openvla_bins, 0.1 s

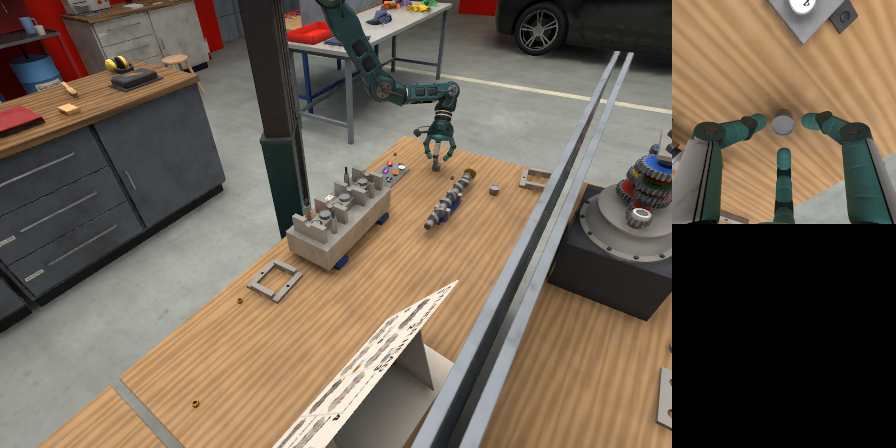R 392 -254 1419, 6 76 65, 36 -62 70, 48, tips 0 -32 152, 28 16 153, -28 16 152. Base. Camera 799, -6 -76 -65

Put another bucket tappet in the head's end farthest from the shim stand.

128 128 128 128 128 128 83 128 128 128 128 128 128 128 128 128 128 128 128
